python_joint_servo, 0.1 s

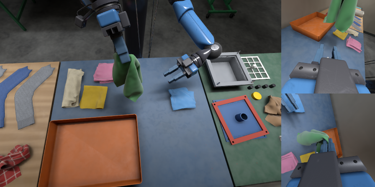R joints -23 1 134 4 -91 -72, 486 -21 384, 61 35 -71, 76 -1 65, 6. L joints 28 -8 93 68 -89 -96, 437 170 192, 42 -83 -37, -89 -45 -1, 31. Torso joints 841. Base. Camera 738 10 704, -39 5 -92, 0 100 6
right.servo_j([-0.409, 0.025, 2.340, 0.078, -1.592, -1.254])
right.gripper.move(0.006)
left.servo_j([0.485, -0.145, 1.625, 1.193, -1.551, -1.675])
left.gripper.move(0.031)
torso.move(0.841)
base.move(0.000, 0.000, 0.000)

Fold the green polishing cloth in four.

right.servo_j([-0.392, 0.014, 2.367, 0.097, -1.586, -1.273])
left.servo_j([0.468, -0.169, 1.638, 1.212, -1.523, -1.674])
